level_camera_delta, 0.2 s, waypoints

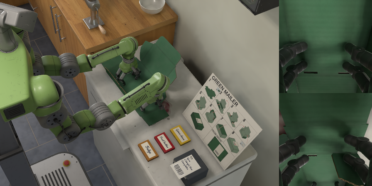R 82 1596 1184, -16 96 25, -84 -1 -54, 60, tips 19 -38 147, 18 38 146, -18 39 146, -18 -38 146. L -22 1605 1355, 0 100 1, -85 0 -53, 58, tips 18 37 146, 18 -37 147, -18 -40 147, -18 39 147. Base. Camera 1623, 2 79 62, 100 -2 0

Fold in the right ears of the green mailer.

R470500540500500499499t500500500i500500500m500499500r500500500 L497517499499500500507t500500500i500493500m500498501r500498502 B500500500
